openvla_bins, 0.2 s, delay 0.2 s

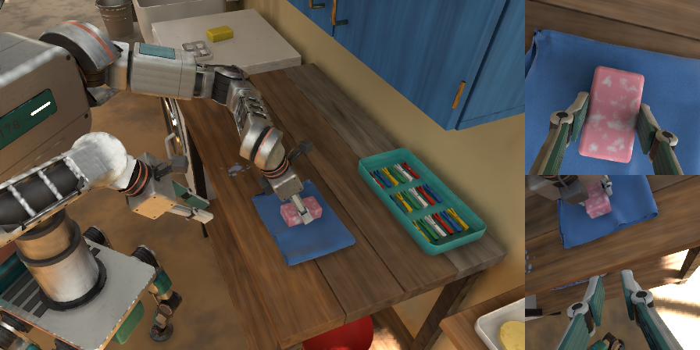R -127 73 833, 51 36 78, 32 76 -56, 22. L 97 84 1009, 38 57 73, 37 63 -68, 54. Camera 792, 0 -73 -68

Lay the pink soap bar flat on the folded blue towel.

128 128 128 128 128 128 39 127 128 128 128 128 128 70
